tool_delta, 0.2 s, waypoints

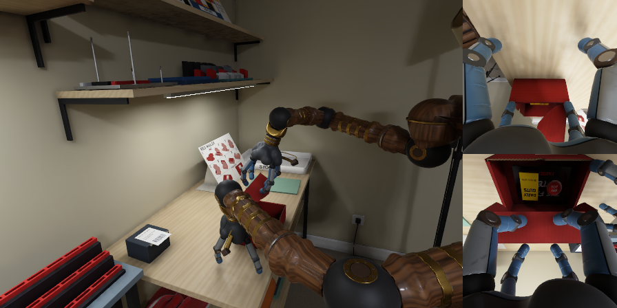R 89 416 972, -30 95 12, -89 -23 -39, 76, tips 0 -48 179, 50 -2 179, 0 48 179, -47 0 179. L 26 579 787, 16 91 38, -90 29 -32, 184, tips 0 102 179, 102 0 179, 0 -102 179, -102 0 179. Base. Camera 1439, -1 29 96, 100 4 0

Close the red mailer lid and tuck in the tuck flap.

R528472530511510500501t500499501i501501501m500500500r501500500 L502503507496503500485t500500500i500500500m502518504r506501502 B500499500
